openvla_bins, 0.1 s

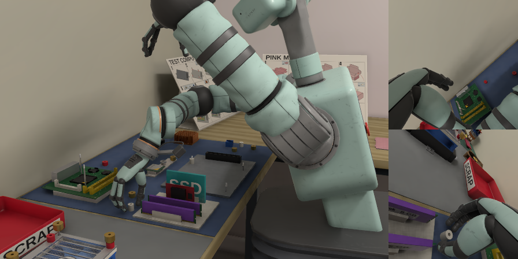R -147 172 979, 1 96 27, -79 17 -58, 25, tips 12 20 105, 20 59 105, 6 58 105. L -69 -193 1065, 1 96 27, 96 7 -28, 81, tips 13 10 103, 18 -89 104, 3 -90 105. Base. Camera 449, 0 -96 -27

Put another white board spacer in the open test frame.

128 128 128 128 128 128 80 128 128 128 128 128 128 128 128 128 128 128 128 128 128 128 255 128 128 128 128 128 128 128 128 128 128 128 128
